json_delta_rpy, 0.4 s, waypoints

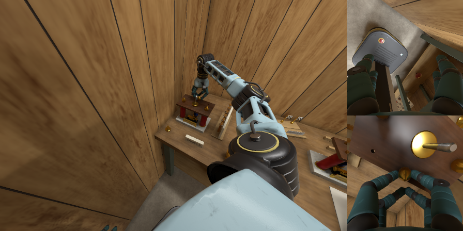R 463 -588 932, 0 0 -100, 67 74 0, 18, tips 18 -17 130, 19 17 131, -19 6 127, -19 -6 127. L 239 171 709, 11 -37 -92, 67 -65 34, 112, tips 19 66 131, 19 -66 131, -19 -66 131, -19 66 131. Base. Head -42 45. Camera 112 -56 1375, 53 -47 -71, -67 -74 0

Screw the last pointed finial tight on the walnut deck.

{"right": {"position": {"x": -11.0, "y": -6.3, "z": 0.0}, "rotation": {"roll": -0.1, "pitch": 0.1, "yaw": -41.7}, "grip": 0.03, "thumb": {"thumb_x": 1.1, "thumb_y": 14.1, "thumb_z": -5.3}, "index": {"index_x": 0.0, "index_y": -23.2, "index_z": -10.5}, "middle": {"middle_x": 0.0, "middle_y": -11.1, "middle_z": -5.4}, "ring": {"ring_x": 0.0, "ring_y": 11.6, "ring_z": -6.0}}, "left": {"position": {"x": 0.3, "y": 0.6, "z": -0.2}}, "base": {"forward": -0.1, "left": 0.0, "turn_left": 0.0}}
